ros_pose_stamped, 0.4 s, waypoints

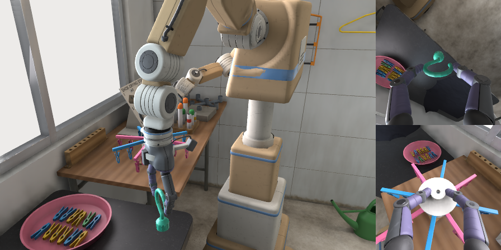R 443 124 174, 35 71 -61, 90 -43 1, 26, tips 0 -22 145, 0 21 147. L 87 634 247, 0 0 -100, -80 59 0, 57, tips 0 37 145, 0 -37 146. Base. Camera -199 1081 648, 40 -83 -38, -90 -43 -1
right_pose: {position: {x: 0.4426, y: 0.1237, z: 0.1741}, orientation: {x: -0.759, y: -0.481, z: -0.375, w: 0.228}}
right_gripper: {position: 0.0263}
right_thumb: {thumb_x: 0.0000, thumb_y: -0.0221, thumb_z: 0.1453}
right_index: {index_x: 0.0000, index_y: 0.0208, index_z: 0.1468}
left_pose: {position: {x: 0.0872, y: 0.6345, z: 0.2470}, orientation: {x: -0.451, y: 0.893, z: 0.001, w: 0.003}}
left_gripper: {position: 0.0569}
left_thumb: {thumb_x: 0.0000, thumb_y: 0.0366, thumb_z: 0.1454}
left_index: {index_x: 0.0000, index_y: -0.0369, index_z: 0.1463}
base: {forward: 0.0000, left: 0.0000, turn_left: 0.000}

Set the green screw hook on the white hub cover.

right_pose: {position: {x: 0.4421, y: 0.1227, z: 0.1667}, orientation: {x: -0.755, y: -0.484, z: -0.377, w: 0.231}}
right_gripper: {position: 0.0113}
right_thumb: {thumb_x: 0.0000, thumb_y: -0.0161, thumb_z: 0.1434}
right_index: {index_x: 0.0000, index_y: 0.0105, index_z: 0.1436}
left_pose: {position: {x: 0.0872, y: 0.6344, z: 0.2471}, orientation: {x: -0.450, y: 0.893, z: 0.001, w: 0.003}}
left_gripper: {position: 0.0420}
left_thumb: {thumb_x: 0.0000, thumb_y: -0.0017, thumb_z: 0.1317}
left_index: {index_x: 0.0000, index_y: 0.0162, index_z: 0.1214}
base: {forward: -0.0001, left: 0.0002, turn_left: 0.001}
